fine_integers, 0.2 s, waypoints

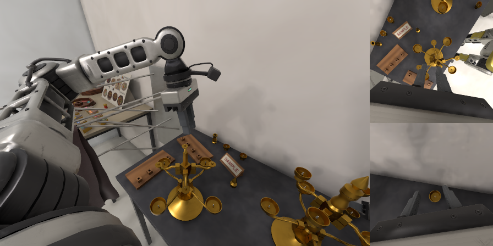R 677 -210 74, 67 28 -69, 39 -92 0, 56. L 361 272 331, 7 -22 -97, -96 -29 0, 24. Base. Head 42 33. Camera 106 60 557, 62 56 -54, 67 -74 0
67653,-20989,7398,-26934,-5451,-11587,5578,36061,27217,33065,24061,-17838,2771,2397,0,0,0,7329,5730

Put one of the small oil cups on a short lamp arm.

68067,-20922,6731,-26886,-5462,-11738,5578,35391,27918,34079,26831,-13987,2952,2397,2,2,4,7322,5731
